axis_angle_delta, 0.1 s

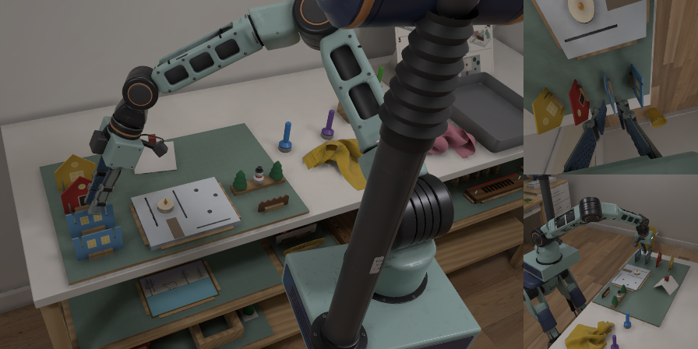R 374 491 98, -8 42 -91, -98 -18 0, 22. Base. Camera -451 427 884, 71 -26 -66, -27 -96 8

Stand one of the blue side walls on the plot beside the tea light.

position: -0.2 1.0 -2.1; rotation: 0.02 -0.91 -0.41 0.2
base: 0.0 0.0 0.0
